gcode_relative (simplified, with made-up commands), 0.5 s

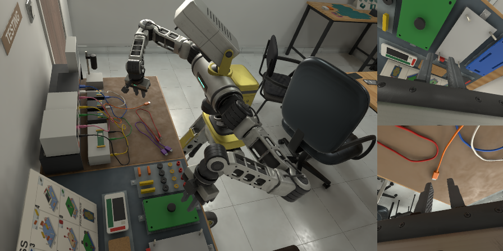R 323 -229 97, -20 -27 -94, 81 -59 0, 28. L 294 448 182, 25 7 -97, -26 97 0, 26. Base. Camera 523 797 902, -32 -65 -69, -94 30 15

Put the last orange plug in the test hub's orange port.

T1 G91 G1 X-27.2 Y-17.1 Z-28.9 A-1.6 B1.2 C-24.1 S27.7
